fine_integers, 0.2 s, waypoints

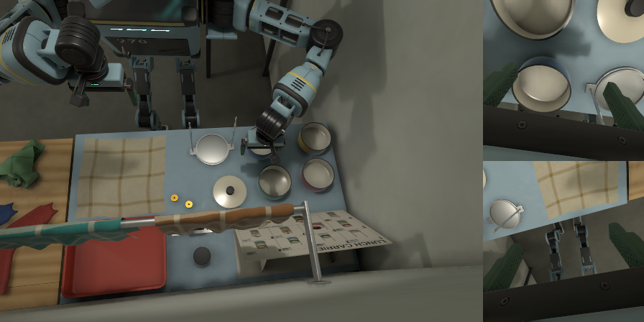R 429 -54 398, 0 0 -100, 0 -100 0, 110. L 467 372 138, 0 0 -100, 0 -100 0, 110. Base. Camera 872 187 1106, -35 11 -93, 6 99 10
42897,-5445,39761,-31400,-16,12,11000,46715,37246,13784,31415,2,-12,11000,0,0,0

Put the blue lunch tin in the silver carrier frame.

42895,-5459,39786,-31400,-12,7,11000,46494,37374,13783,31413,-340,-13,10700,0,0,0
